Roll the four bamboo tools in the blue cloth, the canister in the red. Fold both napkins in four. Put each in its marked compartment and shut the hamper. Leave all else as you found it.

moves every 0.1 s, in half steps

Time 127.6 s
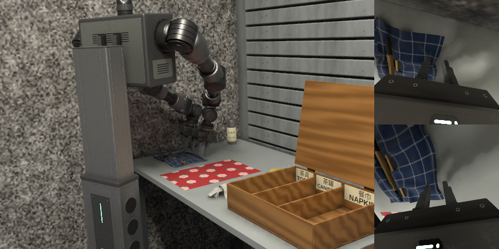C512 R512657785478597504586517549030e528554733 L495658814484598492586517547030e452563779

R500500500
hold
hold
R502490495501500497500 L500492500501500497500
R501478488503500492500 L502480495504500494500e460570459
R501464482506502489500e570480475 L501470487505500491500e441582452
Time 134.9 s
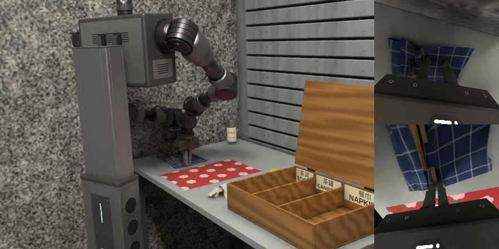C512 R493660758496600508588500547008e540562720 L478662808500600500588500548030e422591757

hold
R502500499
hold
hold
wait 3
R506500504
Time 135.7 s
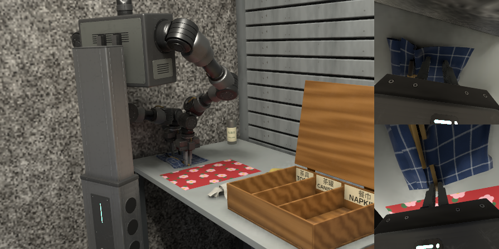C512 R493660757496600508588500547008e540562719 L478662808500600500588500548030e422591758

R512500508
R515500509
R515500509
R515500509
R515500509
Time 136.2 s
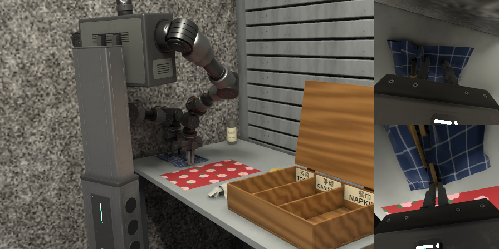C512 R496660759496600508588500547008e541561719 L478662808500600500588500548030e422591758

R515500509
R517500510e505490506
R517500510
R515500509
hold
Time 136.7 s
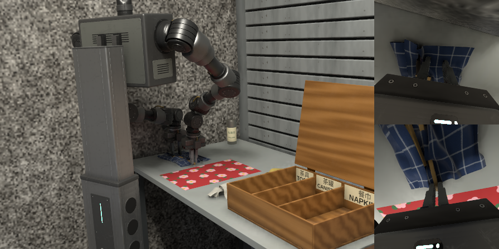C512 R500660761496600508588500547008e543559720 L478662808500600500588500548030e422591758

hold
hold
R500500500500500500510
hold
hold
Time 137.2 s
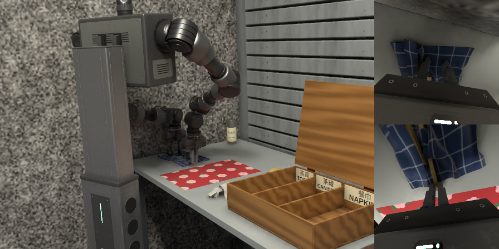C512 R501660762496600508588500547008e543559720 L478662808500600500588500548030e422591758

hold
hold
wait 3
R501490502
R500480504
R495470509
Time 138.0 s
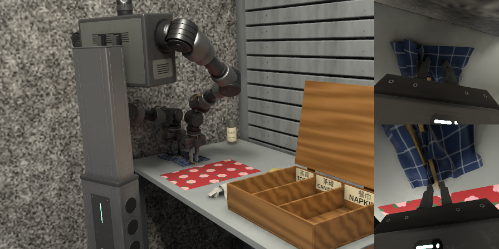C512 R501658762496600508588500548018e543558720 L478662808500600500588500548030e422591758

R486466513
R477474521
R470486526503500501500
R466492531505500502500
R467492530
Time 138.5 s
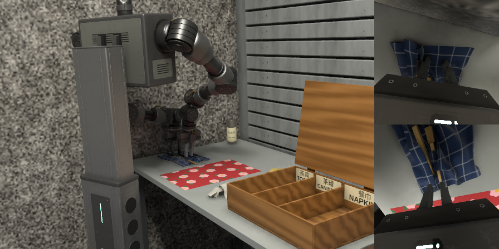C512 R494652768495599510588500547018e540556724 L478662808500600500588500548030e422591758

R469492529503500503500
R474492525
R480494518503500501500
R486496513
hold
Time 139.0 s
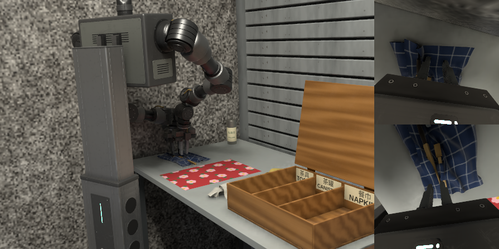C512 R488650773494599512588500547018e535556728 L478662808500600500588500548030e422591758

R497500503
hold
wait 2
R509502491
R519502483e518498492
R530504474497500499500e527494488
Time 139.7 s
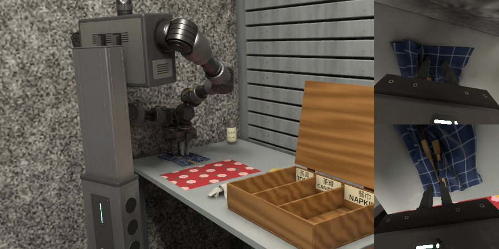C512 R490651771494599512588500547018e537556727 L478662808500600500588500548030e422591757

R534504469495500498500
R538504463
R537506464497500499500
R533516470497500499500
R527526477497498497500
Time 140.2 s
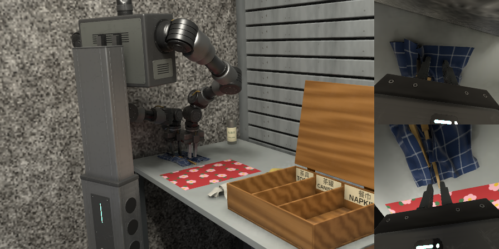C512 R500653762495600509588500548018e544556721 L478662808500600500588500548030e422591758

R516534486497500499500
R505536496
R500530500
R500520500
R500510500
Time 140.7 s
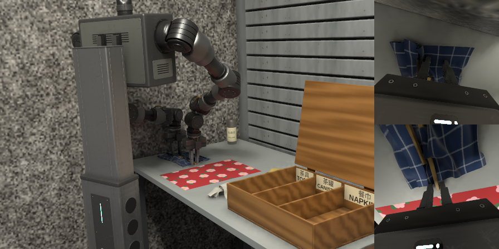C512 R501660761496600508588500548018e543560719 L478662808500600500588500548030e422591758

hold
hold
hold
R500502500500500500482
hold
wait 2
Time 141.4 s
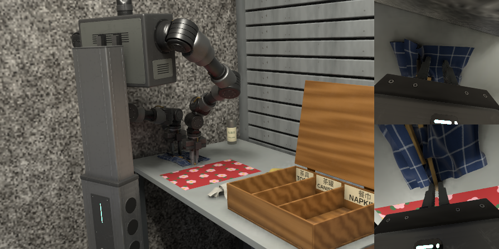C512 R501661761496600508588500548008e543560719 L478662808500600500588500548030e422591758

hold
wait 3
R502500499
R504498494
R505498491
R507498490
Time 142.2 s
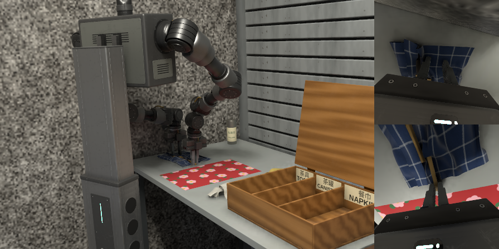C512 R502660760496600508588500548008e544560718 L478662808500600500588500548030e422591758

R506500489
R506500489
R506500489
R507500490
R507500490
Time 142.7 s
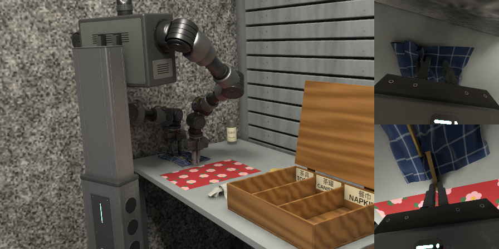C512 R503660757496600508588500548008e546560716 L478662808500600500588500548030e422591758

R507498490
R504498489
R506500489e508494499
R507500490e508494499
R507500490
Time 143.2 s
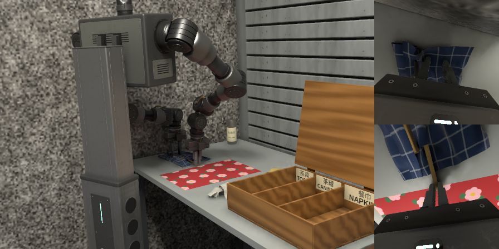C512 R505660755496600508588500548008e548559715 L478662808500600500588500548030e422591757

R506500489
R506500489
R508500488
R508500488
R508502488 L498502501
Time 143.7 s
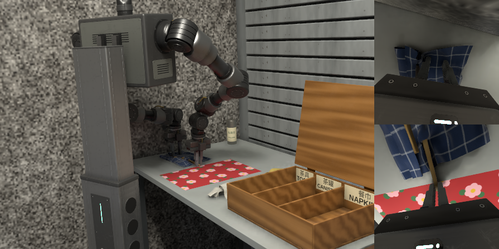C512 R506660752495600508588500548008e551559713 L479662808500600500588500548030e422591757

R508502488
R507500486 L498504501
R507500486
R507502486
R508502488
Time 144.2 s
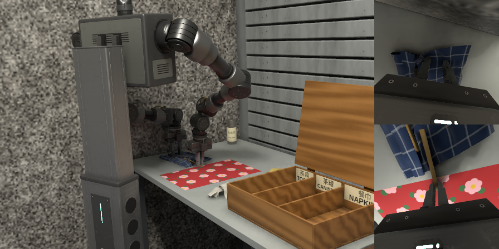C512 R507660749495600508588500547008e553559710 L478662808500600500588500548030e422591757

R508500488
R506500489
R507500486
R507500486
R508500488
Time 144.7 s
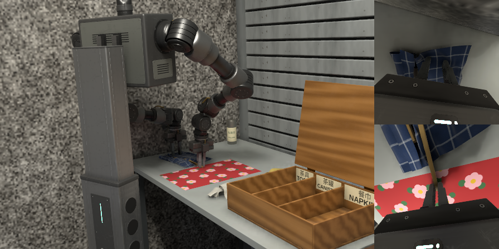C512 R509660746496600508588500547008e555559708 L478662808500600500588500548030e422591757

R507500490
R505500491
R505500491
R507500490
R506500489
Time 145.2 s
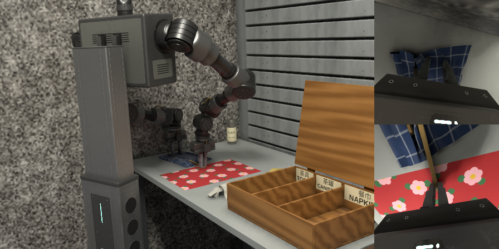C512 R510660744496600508588500548008e557559706 L478662808500600500588500548030e422591757

R504500489
R505500491
R507500490
R507500490
R506502489
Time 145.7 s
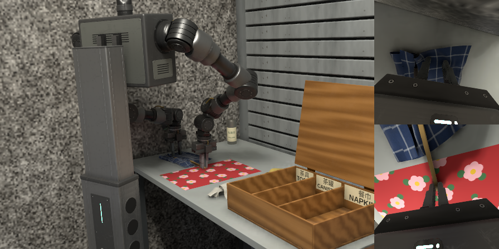C512 R512660741496600508588500548008e558559703 L478662808500600500588500548030e422591757

R506502489
R506500489
R508500488
hold
hold
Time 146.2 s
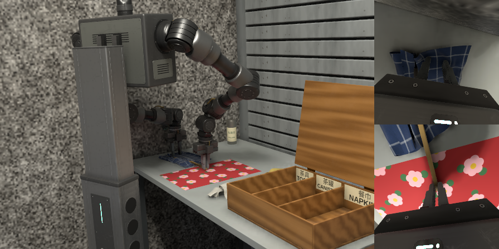C512 R513660738496600508588500547008e560559701 L478662808500600500588500548030e422591757

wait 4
R501500502
hold
hold
hold
R498500501500500500512
hold
